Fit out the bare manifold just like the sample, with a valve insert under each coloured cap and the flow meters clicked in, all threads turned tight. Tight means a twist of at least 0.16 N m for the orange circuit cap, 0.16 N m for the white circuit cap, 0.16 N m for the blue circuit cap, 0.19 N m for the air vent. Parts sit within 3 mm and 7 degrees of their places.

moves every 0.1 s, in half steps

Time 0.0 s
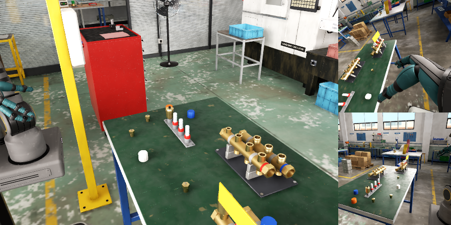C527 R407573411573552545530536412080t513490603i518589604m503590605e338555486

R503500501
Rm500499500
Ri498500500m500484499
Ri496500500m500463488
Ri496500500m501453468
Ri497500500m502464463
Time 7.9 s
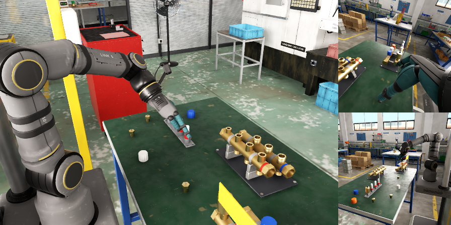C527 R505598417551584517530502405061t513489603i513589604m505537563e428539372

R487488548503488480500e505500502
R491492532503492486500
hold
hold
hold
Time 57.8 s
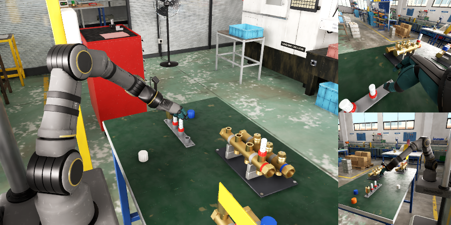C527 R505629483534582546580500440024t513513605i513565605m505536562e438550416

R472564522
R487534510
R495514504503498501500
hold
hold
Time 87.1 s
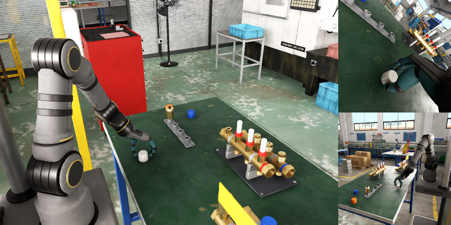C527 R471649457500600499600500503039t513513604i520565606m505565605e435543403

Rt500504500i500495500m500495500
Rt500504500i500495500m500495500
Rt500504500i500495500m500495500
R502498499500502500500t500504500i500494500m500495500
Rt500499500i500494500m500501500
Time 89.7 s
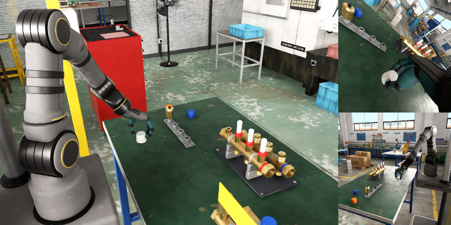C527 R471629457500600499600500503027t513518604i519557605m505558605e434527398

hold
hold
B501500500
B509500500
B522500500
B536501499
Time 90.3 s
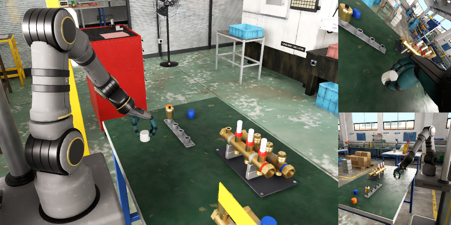C527 R476629459500600500600500503027t513518604i519558605m505558605e438527400

B548501499
B556501499
B560501499
B561501499
B557501499
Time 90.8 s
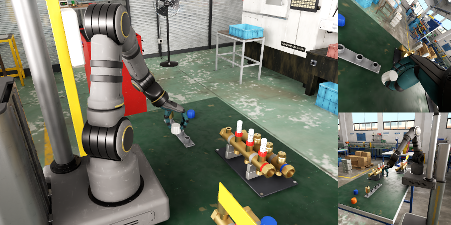C527 R505629471500600499600500503027t513518604i519558605m505558605e464527411

B550501499
Rt501520494m500490496 B539501499
B525501499
B511501500
hold
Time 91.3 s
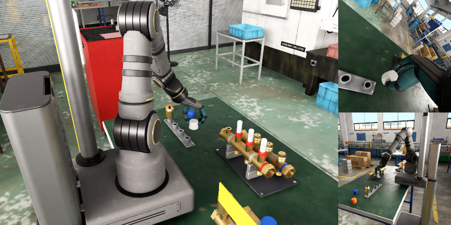C527 R519629477500600499600501503027t513518604i519557605m505558605e481527418

hold
hold
hold
R511490496500496500500
R520476492500492500500
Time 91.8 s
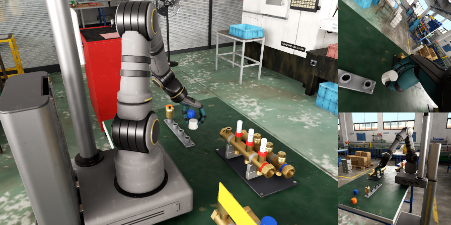C527 R519628476500600499600500504027t513518604i519557605m505558605e481527418

R541452484500486500500
R559430476500478500500
R580414468500470500500
R596410459500462500500
R609420450500456500500t500521494
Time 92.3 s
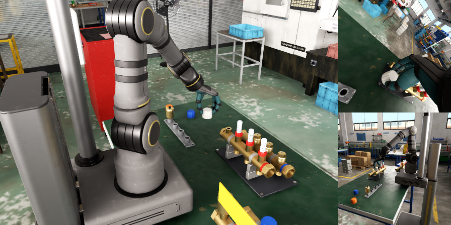C527 R533613471499600499597501523027t513518604i519557605m505558605e478524405

R618434440500452500500
R618456433502452499500
R612474431502454499500
R604488432501458497500
R596498433499460498500
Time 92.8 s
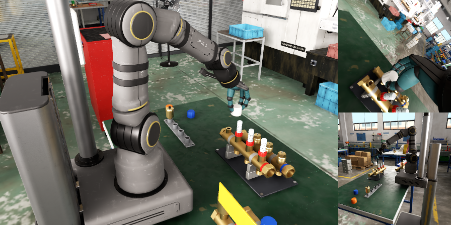C527 R555606457498600500585501552027t511518604i519557605m505559605e479524398

R591504436499462498500
R588514434499462498500
R590526434501462497500e552516582
R585542438502464495500
R574558449504470494500
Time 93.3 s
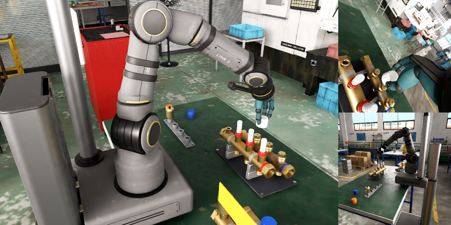C527 R573612444499600499569502572027t511518604i519557605m505559605e488526410

R553566461502476495500
R533558474
R516540485502492499500
R506522493
Rt503520494
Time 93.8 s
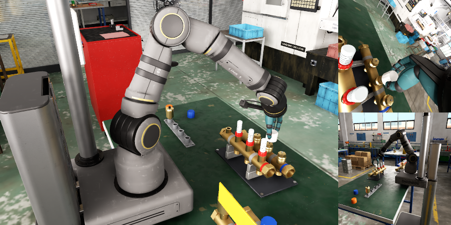C527 R579621440500600500563500578027t511518604i519557605m505559605e499531418

hold
hold
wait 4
R500500500
R499504503
R499510503
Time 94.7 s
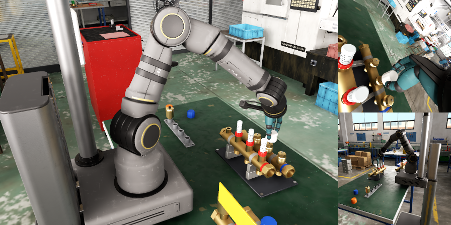C527 R579621440500600500563500578027t512518604i519557605m505558605e499531418

R498516505
R499522503
R498528501
R500530500
R502528499
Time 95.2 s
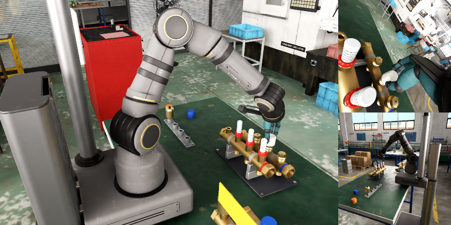C527 R578626440500600500563500578027t512518604i519557605m505558605e501533419

R500522500
R502516499
hold
R502504499
hold
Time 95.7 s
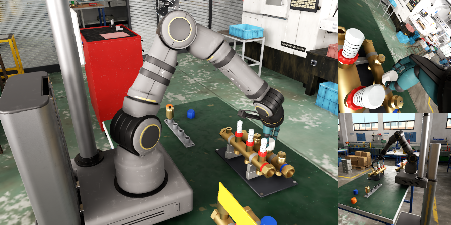C527 R578629441500600500563500578027t513518604i519557605m505558605e503534420

hold
R502500499500528500500t502523494i499489497m500489496
R502500499500558500500t502524493i499488497m500488496e468488506
R502500499500582500500t502525493
R501500497498594501500
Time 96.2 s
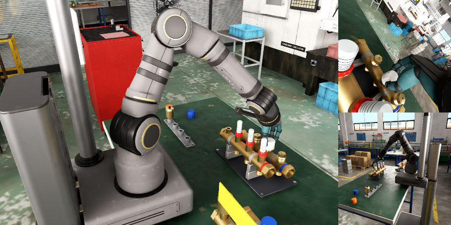C527 R578629441500600500580500560027t512518604i520557605m505558605e499532421

R499502498498598501500
R501506497498600501500e432544620
R501504497499602498500
R501500497499604498500
R502498499499612496500
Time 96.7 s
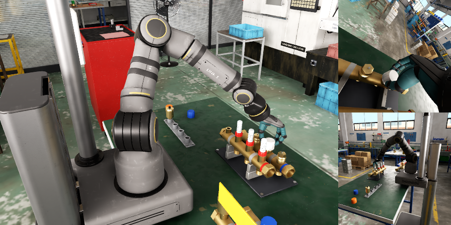C527 R578630440498600501600502493027t512519604i520557606m506559605e486543444

R502498499497618499500
R501500497497630499500
R501500497497640499500e530658553
R499500496496648500500
R499500496496650501500
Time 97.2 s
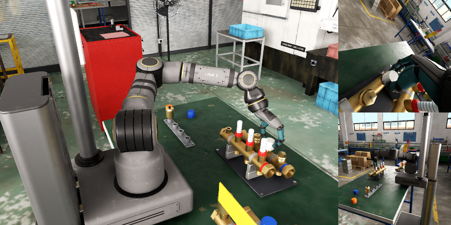C527 R579629440500600502556501417027t511519604i520557606m506559605e484577463

R496500495496638501500
R497500497496618501500t505524493i498488496e603526472
R497500497498584501500
R499500496499546503500
hold
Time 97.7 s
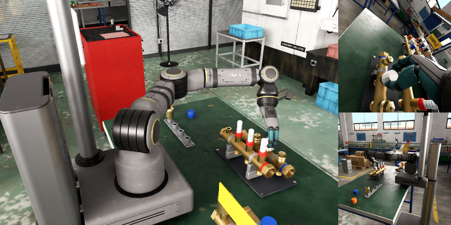C527 R578629440501600500483500401027t513519604i520558606m506559605e502583459

R499500498
hold
hold
Rt502516496i499492498m499492497
R499500498500502500500t500504500i500498500m500498500
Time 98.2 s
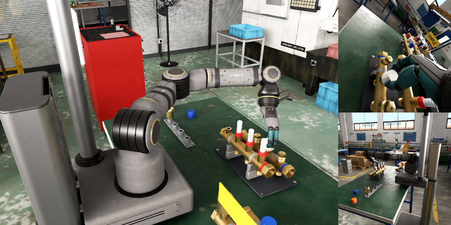C527 R578629440500600500481500402027t513518605i520558605m505559605e503583459

Rt500499500i500501500m500501500
R499500498500498500500t500499500i500501500m500502500
R500500500500472500500t500499500i500502500m500502500
R500500500502440499500t500498500i500502500m500502500e444498522
R500498500502402499500t500494500i500507500m500506500
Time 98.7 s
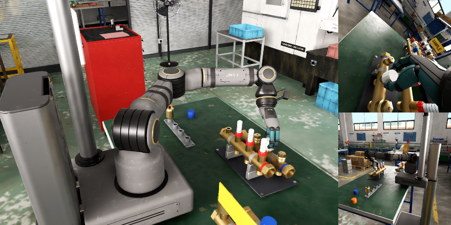C527 R578630440500600501500501400033t513515605i520561606m505562606e499583460

R499496498500374500500i500508500m500507500
R499496498500356500500m500505500e387444513
R499498498497352499500t500499500i500502500
R500498496497356499500
R500498496499362496500
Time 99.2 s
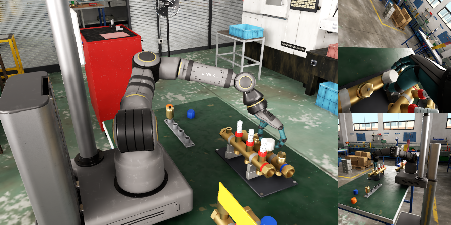C527 R578629440498600501584502446044t513511605i520568606m505568606e480570462

R500500496499372498500e527312390
R500504496499384498500
R501502497499392498500
R502496499501394497500e590384311
R503486501502392495500
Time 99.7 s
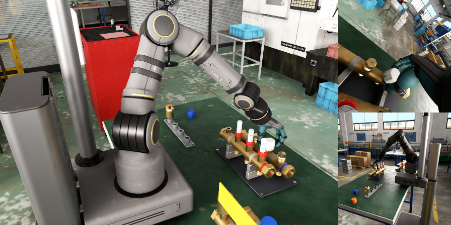C527 R578631440498600499597503525044t513511605i520567606m505568606e492535432

R505482502502390495500
R506486504503378497500
R505494502504364499500
R502498499503354501500
R499500498503348501500e594560508
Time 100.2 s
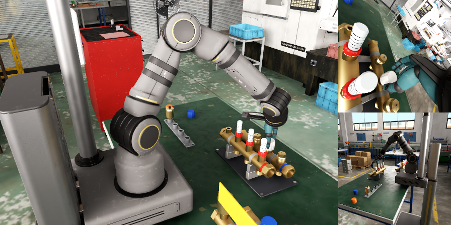C527 R579629441501600499539501592044t513511605i520567606m505568606e506535421

R497502497501348502500
R496504495501348504500
R496504495500348504500
R495502493500352504500e572590512
R496502495499368503500
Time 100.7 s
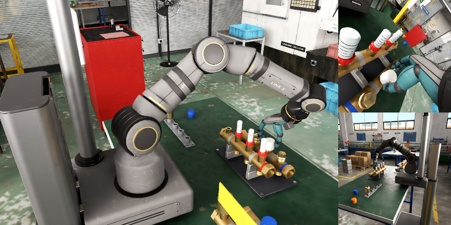C527 R578629441501600500437501578044t513511605i520567606m505568606e523550422

R497500497499392503500
R499500498501432502500
R501500497501466502500
hold
hold
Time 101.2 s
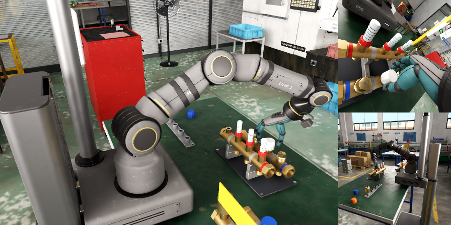C527 R578629440500600501412500547044t513511605i520567606m505568606e528559424

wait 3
Rt500506500i500494500m500494500
hold
Ri500494500m500494500
R499498498500502500500t500505500i500493500m500494500
Rt500500499i500493500m500494500
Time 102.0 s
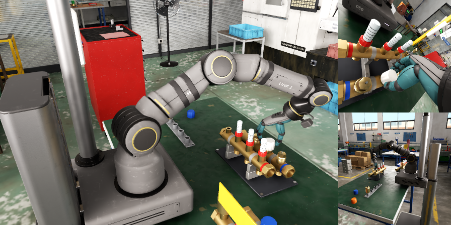C527 R578629440500600500412500548032t513516605i520560606m505561606e528559424

Ri500493500m500494500
R500500500t500502499i499496499m500499499
R502500499500506500500t501513498i499494498m500496498
R502500499500530500500t502522495i498490496m500492496
R502500499500560500500t502527493i498486496m499489496
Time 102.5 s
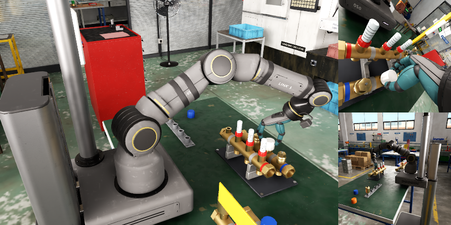C527 R578629441500600500415500552028t513517604i521558606m506557605e528559424

R500498500500596500500i498486496e465444493
R502498499500624500500t503525493
R502498499500642500500t503518496i498489497m500493498
R502498499500648500500t503520495i498489497m500492497
R501498497500650500500t503523493i498487496e413422494
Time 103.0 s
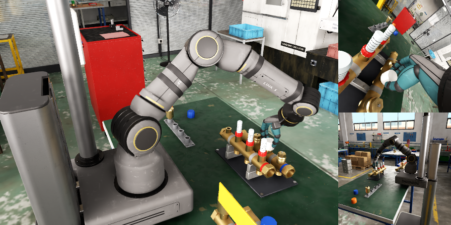C527 R578629441501600500482500598027t512517605i521557606m505557605e518545421

R501498497500648500500t503526492i498486496m500490496
R499500498500648500500
R499500498500646500500
R499500496500634500500t505525492
R497500497500618500500e438482518
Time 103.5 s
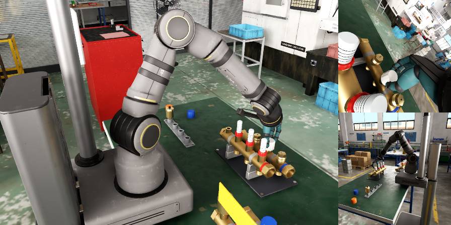C527 R579630440499600500577501564026t511518604i521557606m505557605e501533420

R497502497500606500500
R497504499498602501500
R497502499497602499500
R501500502497602497500t504522494i497483495m499488496
R500496504497608497500t502523493i497484495
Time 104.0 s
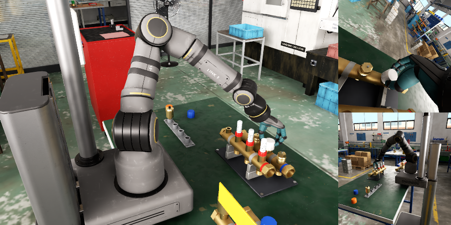C527 R578630439498600501600502493026t514519604i521559606m505558605e486542443

R500496504497616497500
R499498503496628500500
R499498503496638500500e526664559
R498500501494646502500
R498500501494650502500
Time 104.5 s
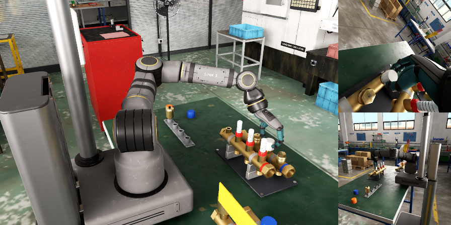C527 R578630440500600502556502417026t511519604i521558606m505558605e483576463

R498500501494638502500e612556483
R498500501496618501500
R497500499497582503500
hold
R500498500499518503500t506524492i498486496
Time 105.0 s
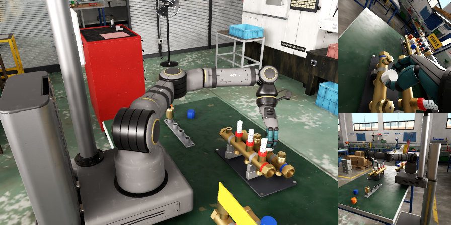C527 R578630440501600501484501401026t511519604i521558606m505558605e501583460

R500498500t505520495i498488497m500491497
Rt504517495i498489497m500492497
Rt504519495i498488497m500491497
Rt502513497i499492498m500494498
Rt500503500i500498500m500498500
Rt500499500i500501500m500501500
Rt500499500i500501500m500501500
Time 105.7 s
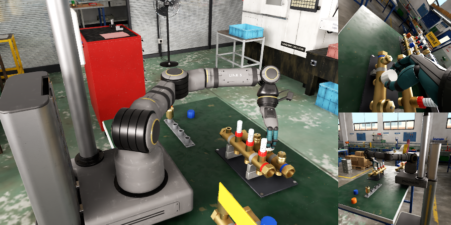C527 R578629440500600500481500402029t513517605i521560606m505559606e502583459

R500500500500492500500t500499500i500502500m500502500
R501500497500466500500t500498500i500502500m500502500
R501500497500434500500t500494500i500507500m500507500
R501500497500398500500i499508499m500508499e407486527
R501500497500372500500i499505499m500506499
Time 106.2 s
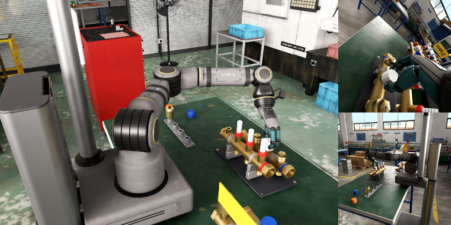C527 R578630440500600501512501401041t512512604i521566606m505565605e494582462

R501498497500356500500
R501498497497352499500e416406489
R501498497497356499500
R500500496499364496500
R500502496499378498500
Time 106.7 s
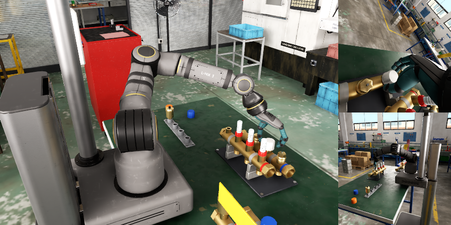C527 R578630440498600501591502459045t512511604i520568605m505568605e480561458

R498504494499390498500i500499500e570320341
R499502498499396498500
R500494500501398497500e586396317
R505484502502396495500t500501500
R505484502502394495500
